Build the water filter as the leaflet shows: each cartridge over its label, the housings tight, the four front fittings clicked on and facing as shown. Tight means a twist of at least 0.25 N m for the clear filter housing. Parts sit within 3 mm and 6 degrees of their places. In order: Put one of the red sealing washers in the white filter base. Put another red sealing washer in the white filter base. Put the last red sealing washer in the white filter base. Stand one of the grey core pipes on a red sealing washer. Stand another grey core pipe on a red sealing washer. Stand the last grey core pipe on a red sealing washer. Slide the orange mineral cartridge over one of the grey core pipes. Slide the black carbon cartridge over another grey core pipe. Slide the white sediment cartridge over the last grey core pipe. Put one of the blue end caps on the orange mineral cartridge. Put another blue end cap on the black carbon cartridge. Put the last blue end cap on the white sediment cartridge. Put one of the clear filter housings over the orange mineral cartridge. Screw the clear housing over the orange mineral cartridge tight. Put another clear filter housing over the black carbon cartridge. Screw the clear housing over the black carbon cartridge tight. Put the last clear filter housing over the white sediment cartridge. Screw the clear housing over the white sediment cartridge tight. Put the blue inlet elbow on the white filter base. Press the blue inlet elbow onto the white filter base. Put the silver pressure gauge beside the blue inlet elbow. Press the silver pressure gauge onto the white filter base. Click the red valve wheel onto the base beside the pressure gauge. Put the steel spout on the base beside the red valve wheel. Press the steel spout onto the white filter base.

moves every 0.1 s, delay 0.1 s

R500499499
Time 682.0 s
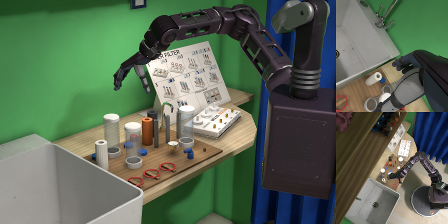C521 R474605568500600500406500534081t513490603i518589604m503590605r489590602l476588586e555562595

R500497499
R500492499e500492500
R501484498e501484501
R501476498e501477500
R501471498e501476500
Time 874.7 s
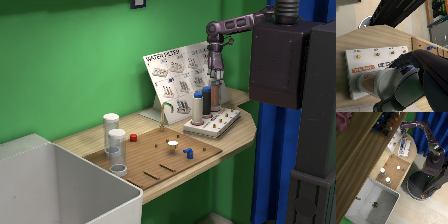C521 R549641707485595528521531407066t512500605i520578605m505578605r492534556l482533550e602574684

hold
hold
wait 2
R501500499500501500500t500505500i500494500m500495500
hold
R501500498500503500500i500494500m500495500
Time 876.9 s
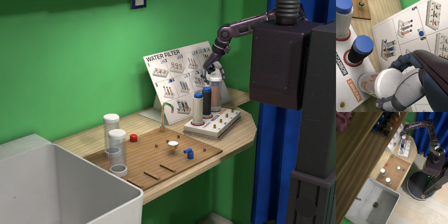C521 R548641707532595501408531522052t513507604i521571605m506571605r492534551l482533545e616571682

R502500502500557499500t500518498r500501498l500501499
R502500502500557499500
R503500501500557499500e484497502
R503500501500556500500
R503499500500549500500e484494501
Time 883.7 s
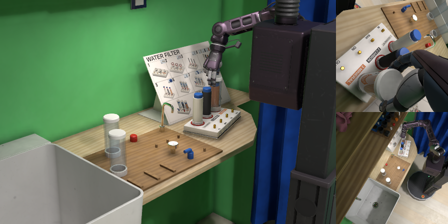C521 R549641707507595531455530416052t506505604i521570605m506570605r492534551l482533545e607571683

Rt499498500i500502500m500502500
Rt499496500i500504500m500504500
Rt502491500i499512499m500510499r500500501l500500501
Rt506492501m500510500r500500502l500500501
Rt507496501i499507500m500506500l500500501
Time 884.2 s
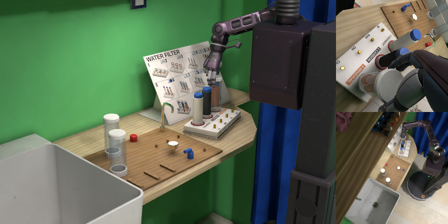C521 R549641707507595531454531417067t505498604i521578606m506577605r492534552l482533547e608571683

Rt506501500i499501500r500500502l500500501
Rr500500502l500500501
R500499499l500500501
R500491499t501500500l500500501
R499478498l500500501
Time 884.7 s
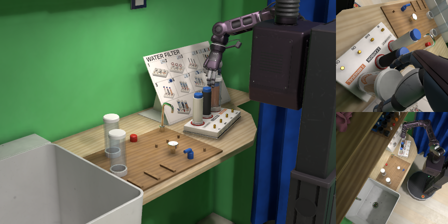C521 R549641707507595531454531417071t512498604i520581605m506581605r492534555l482533549e608571683

R490473489499503500500
R475480475499507500500l501500501e491488499
R462490464498510500500e480490500
R457496459498512500500e478495500
R456500457498512501500
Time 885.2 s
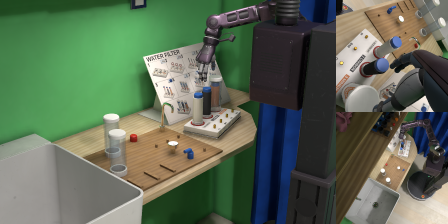C521 R538632697510595529446529421071t512498605i520581605m506581605r492534555l482533550e605566683

R456501457498512501500
R456501457498512501500
R456500458498512501500e464493494
R457501458498512501500e463493492
R457500458498512501500e460492489
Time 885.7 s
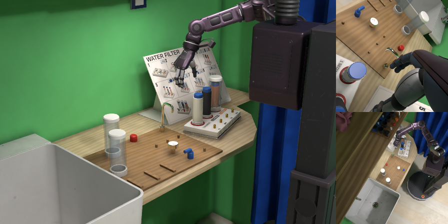C521 R517633676515596523430527433071t512498605i520581605m506581605r492534555l483533550e589564681

R457500458498512501500e459492486
R457500458498513502500e458492483
R457501458498513502500e457494480
R457500458498512502500e458495477
R457501457498512501500e457497473
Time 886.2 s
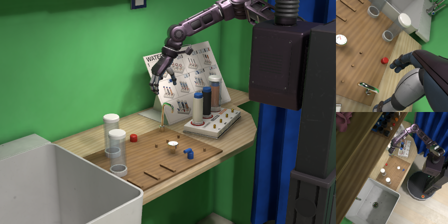C521 R493633653518597516416523450071t512498605i520581605m506581605r492534555l483533550e563559671

R457501458498512501500e459498470
R457501458498512502500
R457500458499512502500e464509469
R457500457499512502500e466518469
R457501458498512502500
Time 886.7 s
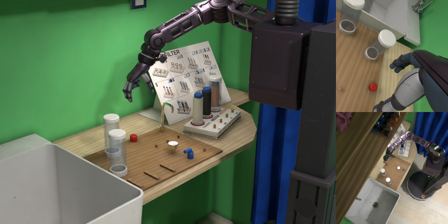C521 R471634633519598509407521468071t512498605i520581605m506581605r492534555l483533550e544563655

R458501459498512502500
R458500459499512502500e469520455
R464503463499510502500e475525459
R475509474500507502500e483528470
R487511487500504501500
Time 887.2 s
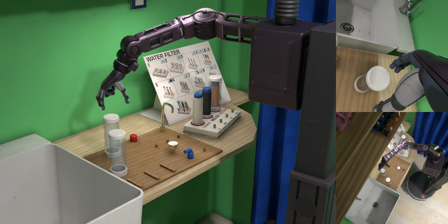C521 R453636614518598503403518485071t512498605i520581605m506581605r492534555l483533550e530574636

R495506496
hold
hold
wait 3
R501500500
hold
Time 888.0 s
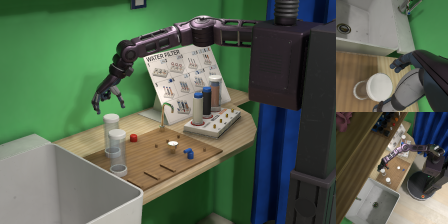C521 R451638614517598503403517486071t512498605i520581605m506581605r492534555l483533550e530576634

R501500500
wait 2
R501507499
R500515500500501500500e501515499
R500519500e501522499
R500517499e500522498
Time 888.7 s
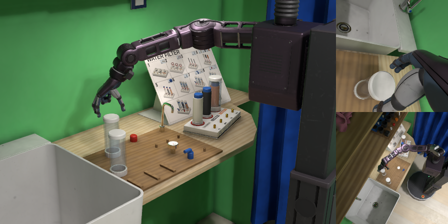C521 R451641614517598503402518487071t512498605i520581605m506581605r492534555l483533550e530579634

R500515499
R501513499
R501508499
hold
R500500499
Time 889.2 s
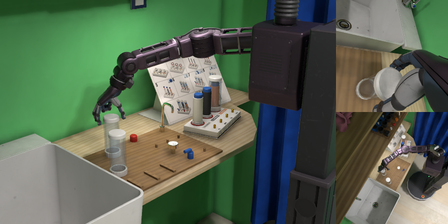C521 R451648614517598503402518487071t512498605i520581605m506581605r492534555l483533550e530586633

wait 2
Rt500505500i500495500m499495500
hold
Ri500495500m500495500
Rt500504500i500495500m500495500
Rt500504500i500495500m500495500
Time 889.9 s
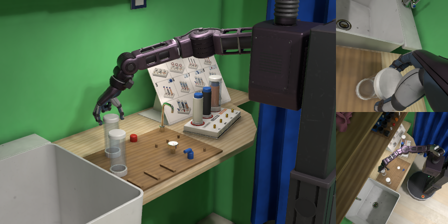C521 R451648614517598503402518487061t512503605i520576605m505576605r492534555l483533550e530586633

Rt500504500i500495500m500495500
Rt500504500i500495500m500495500
Rt500504500i500495500m500495500
Rt500499500i500499500m500499500
Rt500507500i500497500m500498500
Rt501515499i499494500m500495499r500500497l500500498
Rt501520498i499492499m500492498
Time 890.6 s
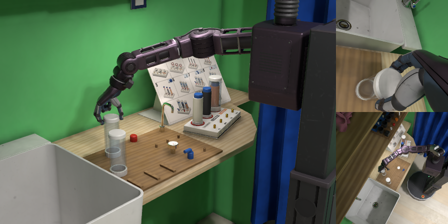C521 R451648614517598503402517487053t512505605i520570605m505570605r492534555l483533550e530586633

R501492499i499491499m500491498
R502479500t501519498i499489499m500490498r500500498l500500498
R508465505500499500500r500500498
R518458514500498500500r500500498l500500498
R528458523500497500500r500500498l500500498
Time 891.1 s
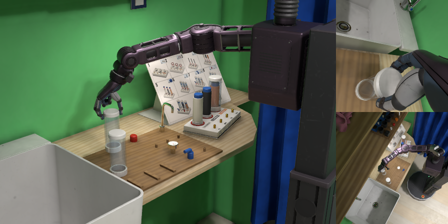C521 R452641614517598503402517487049t512508605i520570605m505570605r492534552l482533547e531582636

R537464531500497500500
R541470534500496500500r500500498l500501498
R542473535499496500500
R542474534499496499500
R543475534500496499500r499501499l500501499
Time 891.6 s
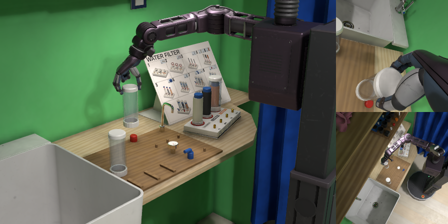C521 R469624629516599504403516481049t512508605i520570605m505570605r492534549l482534544e546570659

R544475535500496499500
R544478536500496499500
R544480536500496499500e547493525
R544482537500495500500r500501499l500500499e548494522
R544485536500495500500e547497518
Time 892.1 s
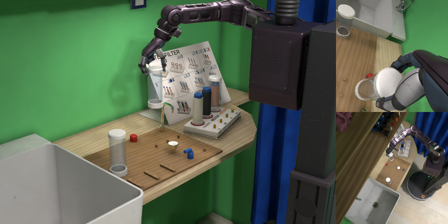C521 R490613647516599504405517475049t512508605i520570605m505570605r491535548l482535543e568566675

R545488537500495499500e547500515
R546491538500496499500
R546492538500496499500
R547495538500496499500
R546496537500495499500
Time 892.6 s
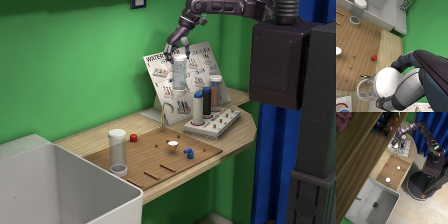C521 R512607667516599506407517467049t512508605i520570605m505570605r491535547l482535543e592566682

R546497537500495500500
R545496537500496500500
R538499531500497500500e532501497
R528503523500497499500e523502497
R516505513
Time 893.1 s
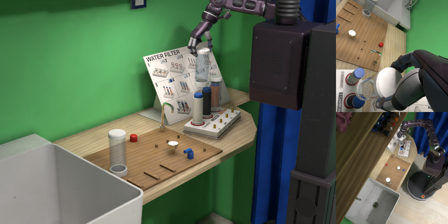C521 R535606685515599506410516461049t512508605i520570605m505570605r491535547l482535543e612570683

R506503505
hold
R500499498501500500500
R500499498
hold
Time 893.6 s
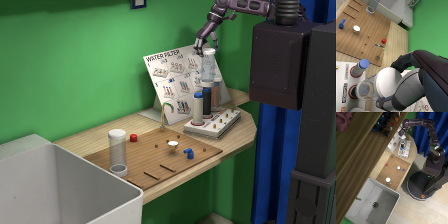C521 R539608689515599507410517459049t512508605i520570605m505570605r491535547l482535543e615571682

hold
hold
R499499498
R499499497
hold
hold
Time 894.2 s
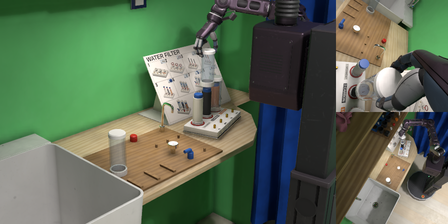C521 R539608689515599507410517459049t512508605i520570605m505570605r491535547l482535543e615571682

hold
R500504499
R501509499499500500500
R501518499
R500526499
R500534499
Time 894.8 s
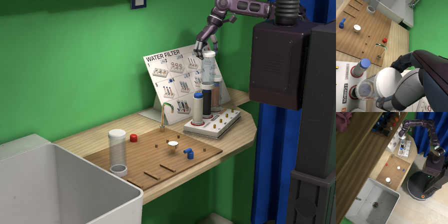C521 R539611689515599506410517459049t512508605i520570605m505570605r491535547l482535543e615572682

R500537499
R500539498
R500538498
R500530498
R500523499e500504500
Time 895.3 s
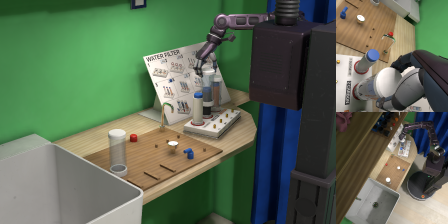C521 R539630689515599506410517459049t512508605i520570605m505570605r491535547l482535543e616578682

R500516499
R500513499
R500507499501503500500
R500502499501507501500
R500500499500515501500
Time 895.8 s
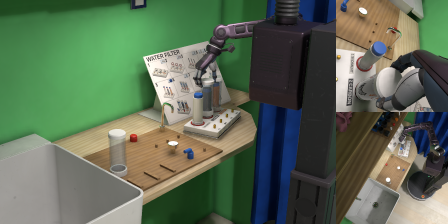C521 R539638689515599506409517461049t512508605i520570605m505569605r491535547l482535543e616580682

R500500499500524500500
R500500500500535499500
R500500500500543500500
R501500500500548500500
R501500500500549500500
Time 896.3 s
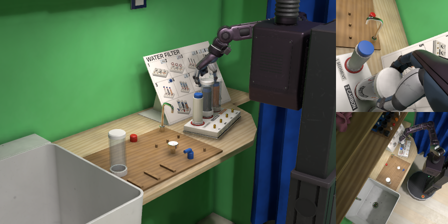C521 R539639689517599499401517505049t512508605i520570605m505570605r491535547l482535543e619579682

R501500499500550500500e496499501
R501500499500550500500
R501500499500549500500
R501501499500548500500e479498504
R501500498500544500500
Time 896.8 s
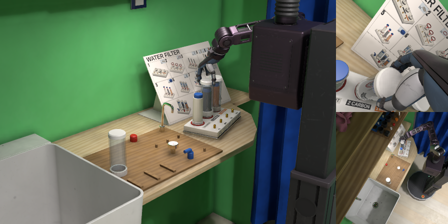C521 R539639689510599487437516576049t512508605i520570605m505570605r491535547l482535543e616580682

R501500498500537500500t503519498r500501500
R501500498500524499500
hold
hold
R500500498
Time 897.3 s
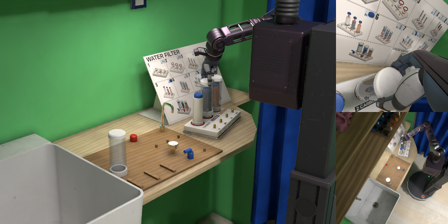C521 R539639689503599484483516597049t512508605i520570605m505570605r492536547l482535542e608576683

hold
Rt501509500i499495500m500495500
Rt499500500i500500501m500499500
R500500498500497500500t500498500i500502500m500502500
R500500498500493500500t500496500i500504500m500504500
R499501499498484499500t500492500i500507500m500508500r500500501l500500501
R498500499496474497500t500493500i500508500m500508500r500500503l501498504
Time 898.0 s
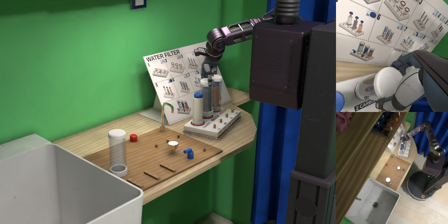C521 R539639689504599484477516596056t512505605i520574606m505573605r492536547l482535542e609577683

R498500499496462494500t500496500i500504500m500505500r500499504l500499503
R498499499497451493500m500501500r500497504l501498505
R497499498498444492500r500498504
R497499498499442492500r500499504l501499503
R498500496500442494500
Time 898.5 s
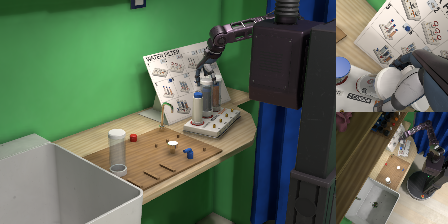C521 R539639689524596488426526562067t512500605i520579606m505579605r492534552l482533548e612576683

R499500496501442497500l500500501
R501500497501443499500r500500501l500500501
R502499497501443500500
R502500497500442500500
R501499497500442500500
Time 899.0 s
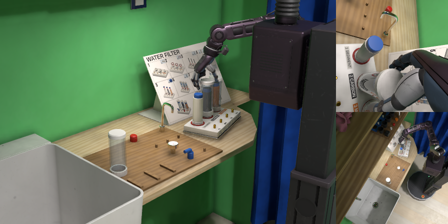C521 R539639688527595517409531474067t512500605i520579606m505579605r492534555l482532550e612577683

R502500497500443500500
R502499498500443500500
R503500499500442500500
R503500499500442500500
R503500499501443500500
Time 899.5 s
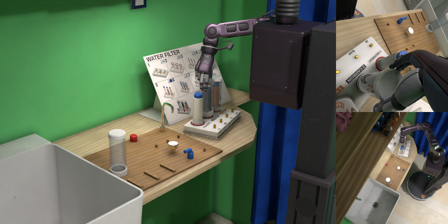C521 R539639688501595531471530409067t512500605i520579606m505579605r492534555l482532550e606580683

R502499500501444501500
R501498501500448500500e475459497
R501499501500455500500e476463496
R501499501501469500500
R502500499500484500500
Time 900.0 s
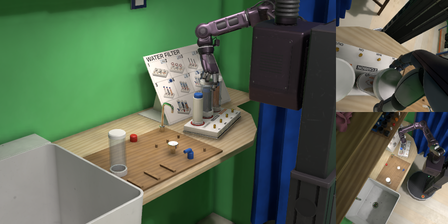C521 R539639689475595520554531422067t512500605i520579606m505579605r492534555l482532550e595568683

hold
hold
hold
R499500498t500504500i500497500m500495500
R499500498500501500500
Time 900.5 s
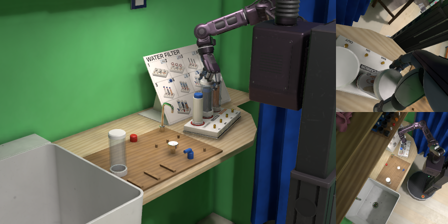C521 R539639689472595516564531430067t512500605i520579606m505579605r492534555l482532550e594567682

R500500498500503500500i500497500m500495500
R500500498500506500500t500503500i500497500m500495500
R500500498501514500500t500503500i500497500m500495500
R500499498501524500500t500499500i500497500m500495500
R499499497500539500500i500497500m500495500e511500501
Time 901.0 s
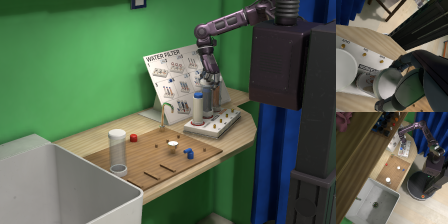C521 R539639688475595520554531422056t512504605i520574606m505571605r492534555l482532550e595568683

R499499497500550500500i500497500m500500499
R498500498500557500500t501499500i500497500
R497500498500558501500i500496500m500501500
R497500499500558501500i500500499
R497499500500558500500t501506500i499498499m500496500e519505500
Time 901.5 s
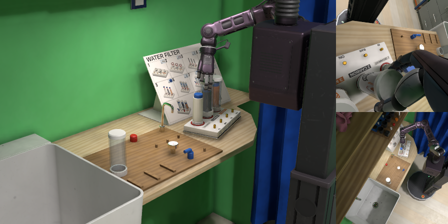C521 R539639688497595532483531406057t512501605i520571606m505571605r492534555l482532550e602568683

R497499500500558500500t501514500i499495500m500493499r500500498l500500498
R497500500500559500500t501519499i499492500m500490498l501500498
R498500500500559501500i499492500r500500497e512500499
R499500501500559500500t501519499i499489499m499489498l501501498e508506500
R499500501500558500500t502518499r500500498
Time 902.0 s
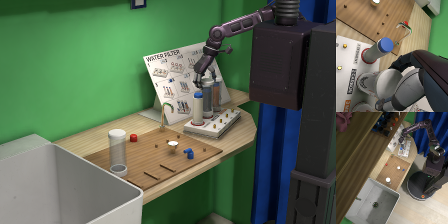C521 R539639688525595521412531463053t512505605i520570605m506570605r492534553l483532548e609568683

R499500501500558500500r500500498l500500498
R500500501500559500500r500500498l500500498
R501500501500559500500
R502500501500559499500r500500498l500500498e487497501
R502500501500557499500e482492500
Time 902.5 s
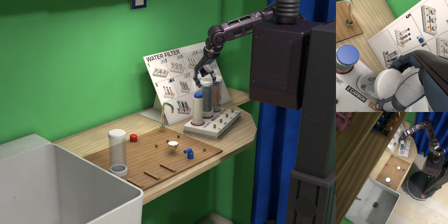C521 R538639689530595490421530554052t512505605i520570605m505570605r492534550l482533545e608570683

R502500500500550499500
R502500499500541499500r500501498l500501499
R502500498500525499500
hold
hold
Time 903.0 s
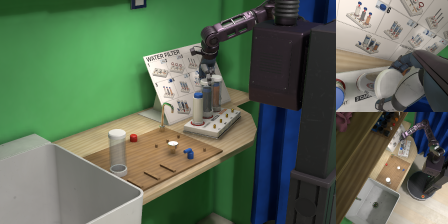C521 R538640689515595473480530593052t512505605i520570605m505570605r492534548l482534543e601568683

hold
Rt500509500i500495500m500494500
R501499498499498500500t499500500i500499500m500499500
R500499498499494500500t500498500i500502500m500502500
R500500497500489500500t500496500i500504500m500504500
R499500497500479500500t500494500i500508500m500508500r500500502l500500501e507499500
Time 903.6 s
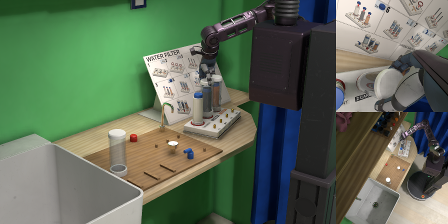C521 R539640689516595473477530592056t513503605i520572605m505572605r492535548l482534543e602568683

R499499497500469500500t500495500i500508500m500508500r500498503
R499499497499458500500t500499500i500505500r500499505l500499504
R499500497499449499500i500501500m500501500r500500503e515500499
R499500497500445500500i500499500r500500502
R499499496500443500500r500500502
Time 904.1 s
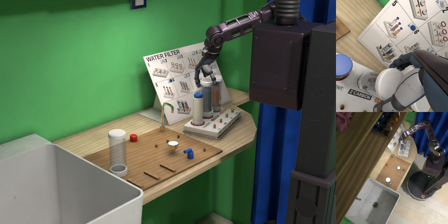C521 R539640689530595488425531559068t512500605i520580605m505580605r492534552l482533547e606568683

R500499496500443500500l500500501
R501499497500444500500r500500502l500500501e505502500
R501499497500443500500r500500502l501500503
R501500497500443500500
R502501497500442500500
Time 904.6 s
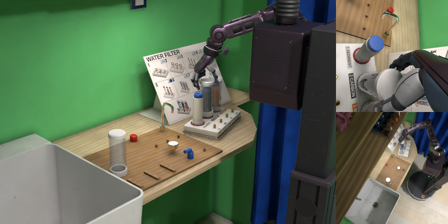C521 R539639688527595517409531472067t512500605i520579605m505579605r492533555l482533549e610569683

R502500497500442500500
R502499498501443500500e488503501
R502499498501443500500
R503499499500443500500
R503500499500443499500e481499500
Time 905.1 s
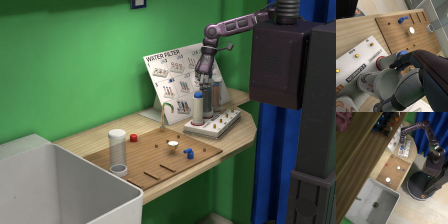C521 R539640688500595532473531409067t512500605i520579605m505579605r492533555l483533550e605572683

R502500500500444500500e477489499
R502499500500444500500e477485498
R502499500500450500500e481484497
R502499500501461500500
R501499500501477500500
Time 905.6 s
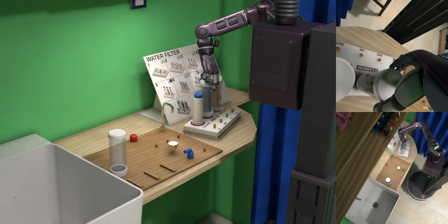C521 R539640688474595519559531426067t512500605i520579605m505579605r492533555l483533550e594567682

hold
hold
R500499499500500500500
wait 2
R500500499500501500500t500504500i500495500m500495500
hold
R500500499500503500500t500504500i500495500
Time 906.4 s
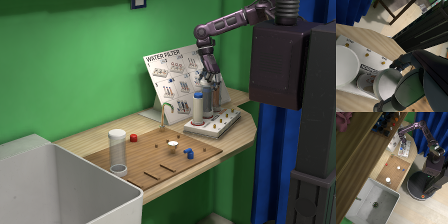C521 R539640688473595517565531431065t512500605i520578605m505578605r492533555l483533550e593567682

R500499499500505500500t500504500i500495500m501495500
R500499498500514500500t500504500i500495500m501495500
R500499498500524500500t500499500i500495500m500495500e507497500
R499500497501539500500t501501500i500499500m500499500
R498499497501550500500t502509500i499497500m500497499r500501499l500500499
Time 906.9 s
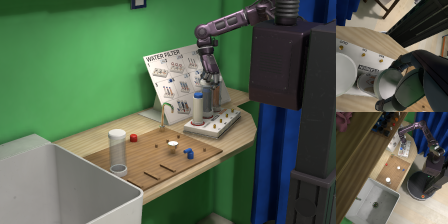C521 R539640689476595521551531420055t512504604i520572605m506571606r492533555l483533550e595567683

R497499498500557500500t502517499i499494500m500494499r500500498l500500498
R497500498499558500500t502521499i499492500m500492499r500500497
R497500498500559500500t502519499i499491500m499492499l500500498e522508501
R498499498501559500500t502519498i499489499m499489498r500500498l500500498
R498500499501558500500r500500498
